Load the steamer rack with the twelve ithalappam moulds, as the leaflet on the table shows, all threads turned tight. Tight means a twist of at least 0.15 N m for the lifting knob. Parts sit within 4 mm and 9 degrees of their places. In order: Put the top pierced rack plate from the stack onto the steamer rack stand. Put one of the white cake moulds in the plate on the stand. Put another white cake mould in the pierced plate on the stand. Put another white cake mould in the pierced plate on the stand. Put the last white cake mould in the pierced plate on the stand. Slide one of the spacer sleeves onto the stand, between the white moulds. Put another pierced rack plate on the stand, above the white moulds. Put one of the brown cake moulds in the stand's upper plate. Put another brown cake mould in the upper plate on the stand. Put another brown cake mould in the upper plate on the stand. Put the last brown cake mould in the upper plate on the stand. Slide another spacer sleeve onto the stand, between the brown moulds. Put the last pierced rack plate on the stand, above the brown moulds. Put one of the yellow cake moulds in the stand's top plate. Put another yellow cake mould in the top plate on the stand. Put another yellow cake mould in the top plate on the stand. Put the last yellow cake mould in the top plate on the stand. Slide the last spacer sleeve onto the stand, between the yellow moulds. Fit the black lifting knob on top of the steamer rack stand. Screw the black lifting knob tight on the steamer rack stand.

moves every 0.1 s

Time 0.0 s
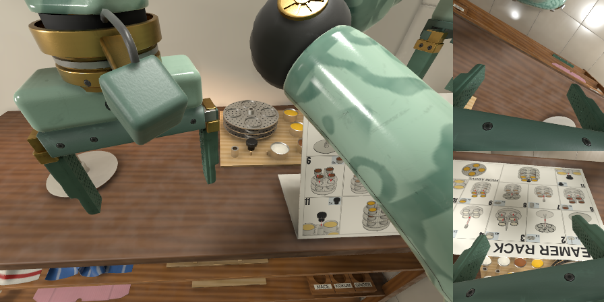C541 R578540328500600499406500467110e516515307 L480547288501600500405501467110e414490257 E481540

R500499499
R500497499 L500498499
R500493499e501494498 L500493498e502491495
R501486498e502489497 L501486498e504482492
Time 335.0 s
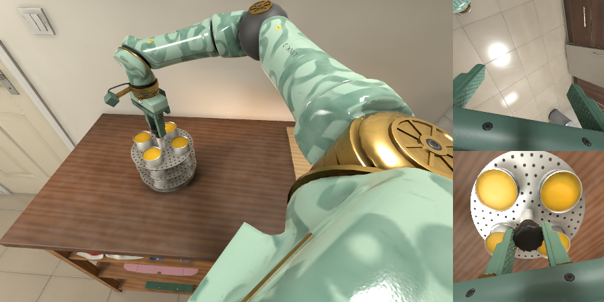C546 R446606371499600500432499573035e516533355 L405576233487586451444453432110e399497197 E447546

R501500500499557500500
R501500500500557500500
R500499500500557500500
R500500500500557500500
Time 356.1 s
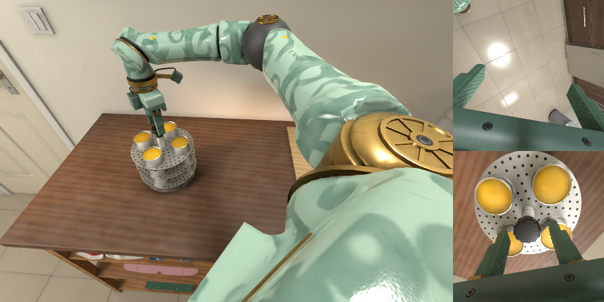C546 R448600370498600500561501421052e520538356 L405575233487586451444453432110e400497196 E447546

R526479489503488505500
R532486486503484506500
R534491484504482506500
R534493484504482505500e547498498
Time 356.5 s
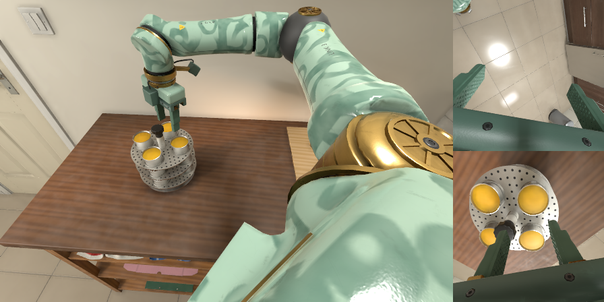C546 R458594366491599504574510433052e538535357 L405575233487586451444453432110e399497196 E447546

R534496484504482505500
R534497484505483505500
R532497485505484505500
R528497487505485504500
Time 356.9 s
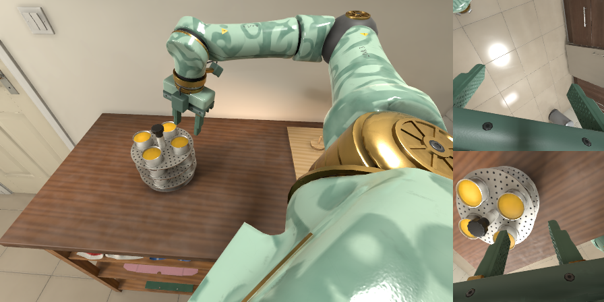C546 R473591359480598509588522458052e557537354 L405575233487586451444453432110e399497196 E447546

R521497490504489503500
R515498492502492502500
R508499496
hold
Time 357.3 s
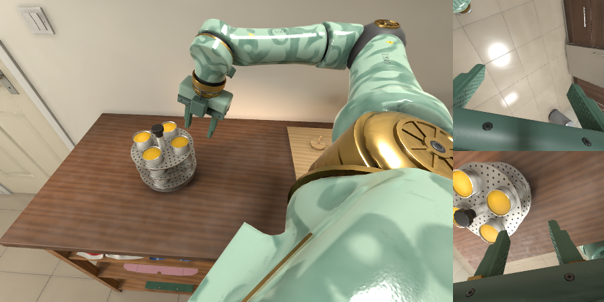C546 R480591356475596510592527470052e566539351 L405575233487586451444453432110e399497196 E447546

R500500500500500500500
R500500499
hold
hold
